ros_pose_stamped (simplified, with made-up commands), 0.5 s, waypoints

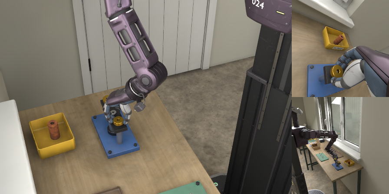R 405 -242 111, 0 0 -100, 47 -88 0, 27, tips 12 19 104, 20 58 105, 5 59 105, -8 34 56, -18 33 50. Base. Camera 929 442 939, -51 -55 -65, -73 68 0
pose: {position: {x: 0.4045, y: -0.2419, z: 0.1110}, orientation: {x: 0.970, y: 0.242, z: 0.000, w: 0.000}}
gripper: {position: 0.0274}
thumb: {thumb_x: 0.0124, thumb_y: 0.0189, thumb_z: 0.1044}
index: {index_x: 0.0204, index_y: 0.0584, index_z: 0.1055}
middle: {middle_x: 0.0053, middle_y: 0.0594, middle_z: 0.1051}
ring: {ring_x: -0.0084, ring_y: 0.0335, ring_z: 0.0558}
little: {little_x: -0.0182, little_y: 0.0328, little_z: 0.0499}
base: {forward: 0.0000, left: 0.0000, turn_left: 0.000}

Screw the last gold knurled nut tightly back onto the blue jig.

pose: {position: {x: 0.4046, y: -0.2426, z: 0.1112}, orientation: {x: 0.991, y: 0.137, z: 0.000, w: -0.001}}
gripper: {position: 0.0085}
thumb: {thumb_x: 0.0141, thumb_y: 0.0376, thumb_z: 0.0993}
index: {index_x: 0.0188, index_y: 0.0494, index_z: 0.1028}
middle: {middle_x: 0.0053, middle_y: 0.0520, middle_z: 0.1023}
ring: {ring_x: -0.0084, ring_y: 0.0335, ring_z: 0.0528}
little: {little_x: -0.0168, little_y: 0.0328, little_z: 0.0469}
